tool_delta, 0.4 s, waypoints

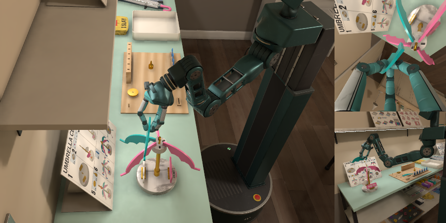R 5 835 718, -21 86 -47, 98 20 -8, 2, tips 0 -13 152, 6 3 151, -6 3 150. Base. Camera 1183, 5 72 69, 100 -7 0

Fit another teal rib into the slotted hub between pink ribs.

R491559567476537488503t500518490i482489486m518490487 B500500500
